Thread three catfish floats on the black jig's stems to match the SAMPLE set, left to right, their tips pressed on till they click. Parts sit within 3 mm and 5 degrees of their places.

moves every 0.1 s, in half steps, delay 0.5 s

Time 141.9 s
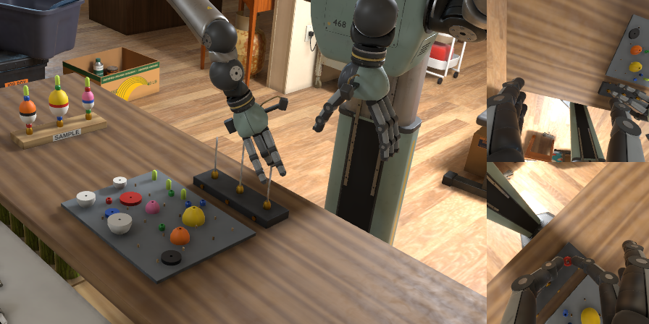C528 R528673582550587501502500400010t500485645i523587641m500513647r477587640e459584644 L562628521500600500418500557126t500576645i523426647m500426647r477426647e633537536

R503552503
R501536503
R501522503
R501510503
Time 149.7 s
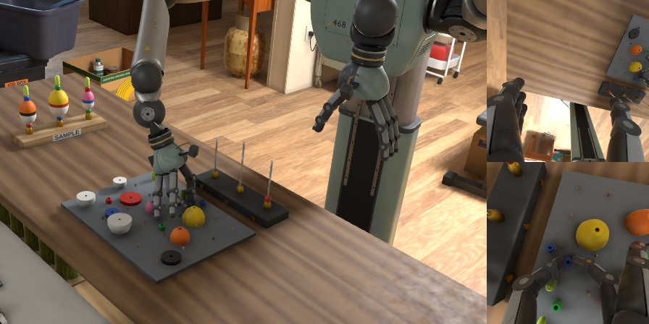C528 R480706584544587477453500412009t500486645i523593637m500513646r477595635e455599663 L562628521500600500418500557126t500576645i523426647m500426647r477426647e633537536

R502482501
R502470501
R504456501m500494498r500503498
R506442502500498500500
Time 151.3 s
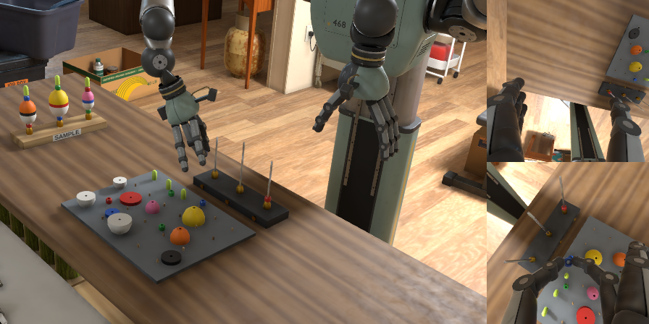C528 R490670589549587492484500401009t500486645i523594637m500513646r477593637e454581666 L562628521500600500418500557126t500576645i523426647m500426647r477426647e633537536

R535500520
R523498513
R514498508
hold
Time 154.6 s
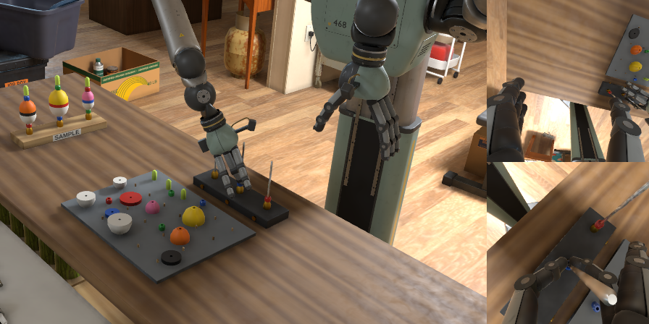C528 R513697599550586486495486401001t500491643i523594637m500510645r477590639e454595669 L562628521500600500418500557126t500576645i523426647m500426647r477426647e633537536

Rt500497500m500501500
Rt500492501m500505500
Rt500488502i500505496m500509501r500507495
Rt500486503m500510502r500505496
Rt500491502i500507494r500510492
R502490501t500497501i500504496m500502501r500508493
R502476501i500504496m500499500r500507494
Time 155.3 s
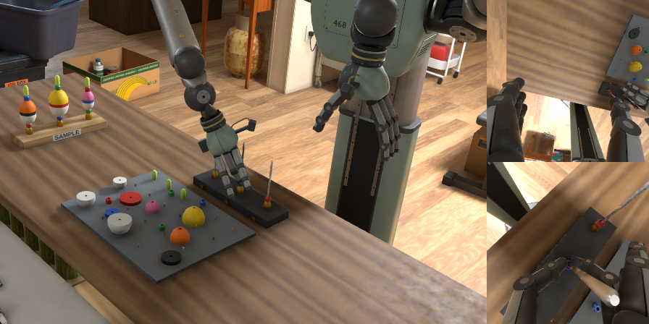C528 R513697600550586486495486401004t500490642i523594637m500512645r477590640e454595669 L562628521500600500418500557126t500576645i523426647m500426647r477426647e633537536

R502460501m500498500r500504496
R502444501t500501500i500505495
R502424501
R502406501e498458521
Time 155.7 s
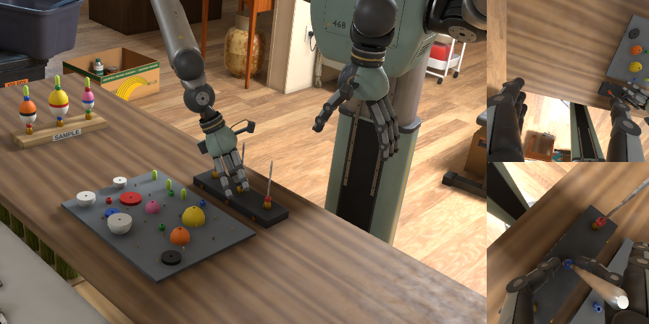C528 R512698600549586486495487401025t500478645i523598634m500521647r477595636e454595669 L562628521500600500418500557126t500576645i523426647m500426647r477426647e633537536

R494398500t500496500m500504500e498450521
R481398494500500500500t500493500m500507500e501452520
R455416489500502500500t500490500m500510500
R425454483503506499500t500488500m500511500
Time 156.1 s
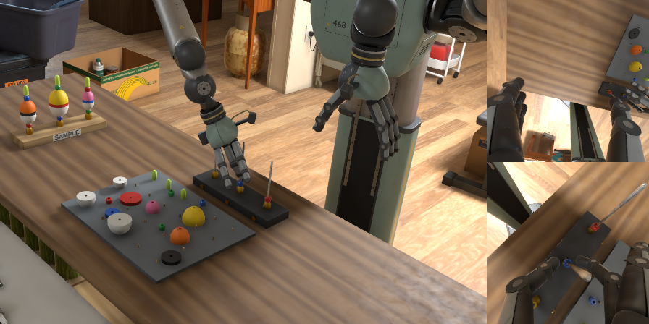C528 R512690600549586486495487401024t500478645i523597634m500520647r477601630e454592672 L562628521500600500418500557126t500576645i523426647m500426647r477426647e633537536

R404482477503512499500m500509500
R396498474503520499500
R394504475503528497500
R399508479505534498500
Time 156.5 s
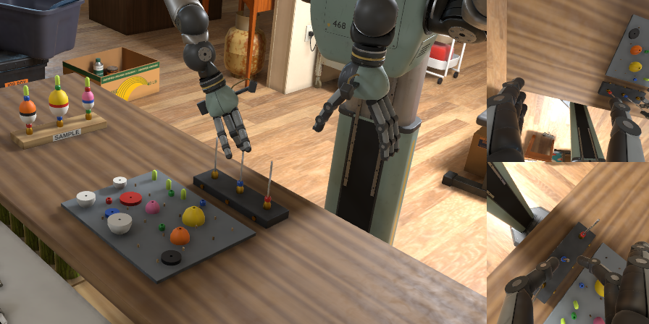C528 R511672599549586485494486401027t500477645i523598633m500522647r477602629e453582677 L562628521500600500418500557126t500576645i523426647m500426647r477426647e633537536

R399512479504536500500e502500490
R401516478504536500500
R397518477504538500500
R399524477505538498500
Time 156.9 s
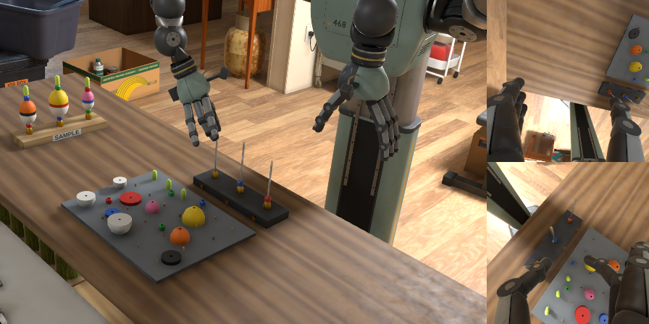C528 R491663594548585482485488402050t500465645i523598633m500533647r477602629e454580680 L562628521500600500418500557126t500576645i523426647m500426647r477426647e633537536

R401530478505538498500
R406536478504538500500
R409542479504536500500
R411548480504536500500
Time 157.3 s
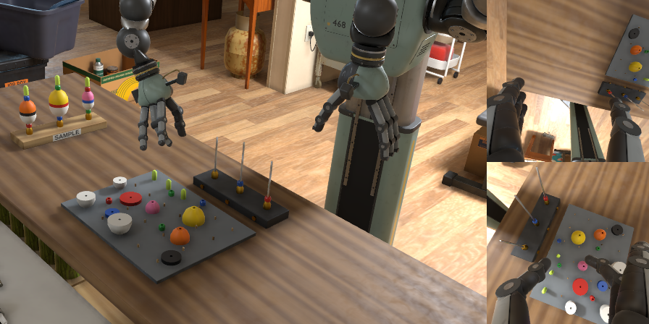C528 R468665589545585473460492409052t500464645i523598633m500534647r477602629e454580680 L562628521500600500418500557126t500576645i523426647m500426647r477426647e633537536

R416552479504534500500
R423552482504530501500
R439550486502524501500e510532442
R457548489502514501500
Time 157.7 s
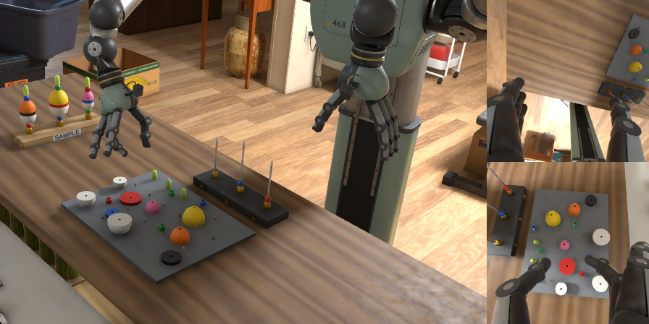C528 R446672584538585464436496424052t500464645i523598633m500534647r477602629e453584674 L562628521500600500418500557126t500576645i523426647m500426647r477426647e633537536

R475540492
R493528497499502502500
R500514500
hold
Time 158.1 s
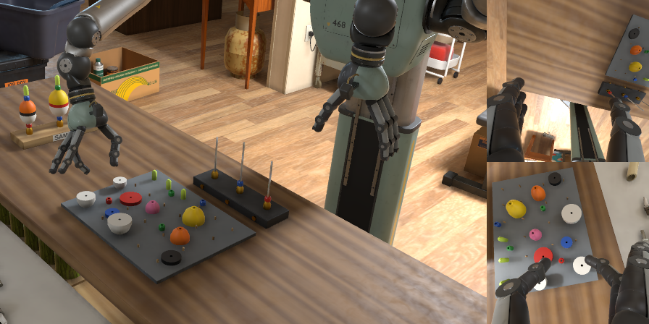C528 R429682580531586460420500440052t500464645i523598633m500534647r477602629e455592662 L562628521500600500418500557126t500576645i523426647m500426647r477426647e633537536

hold
R504498501
hold
R506504502
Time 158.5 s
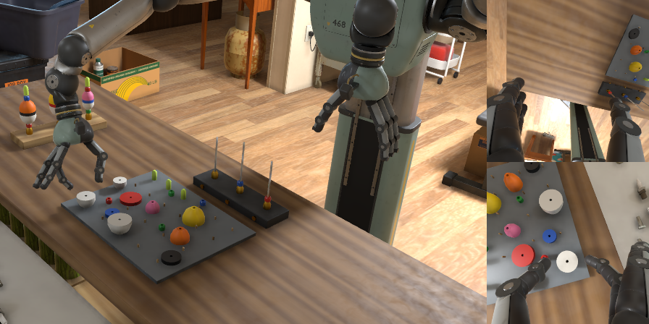C528 R420692577527587458415501447052t500464645i523598633m500534647r477602629e457597653 L562628521500600500418500557126t500576645i523426647m500426647r477426647e633537536

R507514505
R506522507
R505522504
R504522501
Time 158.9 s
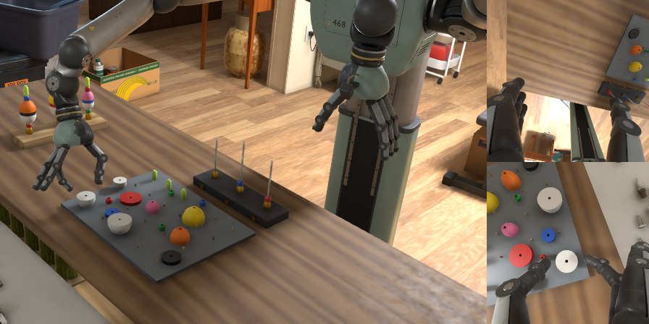C528 R420693577527586458415500447052t500464645i523598633m500534647r477602629e457598653 L562628521500600500418500557126t500576645i523426647m500426647r477426647e633537536

R506520502
R506516502
R502510501
R504506501
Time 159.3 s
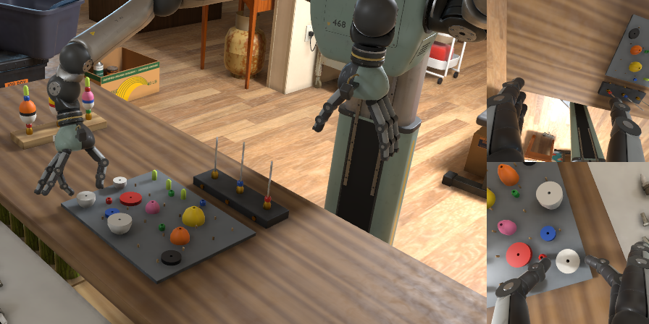C528 R420696578527587458415500447052t500464645i523598633m500534647r477602629e458600653 L562628521500600500418500557126t500576645i523426647m500426647r477426647e633537536

hold
R504498501
hold
Rt500503500m500496500
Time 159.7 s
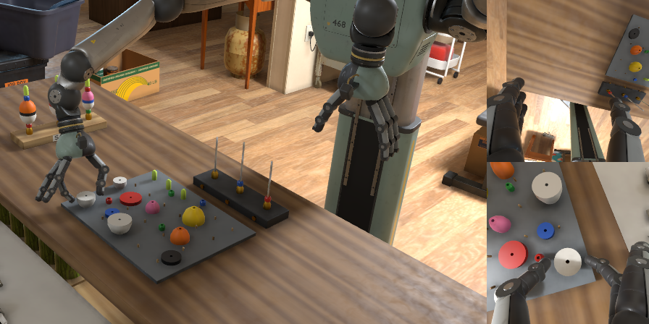C528 R420701578527587458415500447052t500464645i523598633m500534647r477602629e459603651 L562628521500600500418500557126t500576645i523426647m500426647r477426647e633537536

Rt500505500m500495500
Rm500495500
Rt500505500m500494500
Rt500505500m500494500
Rt500505500m500494500
Rt500501500m500498499
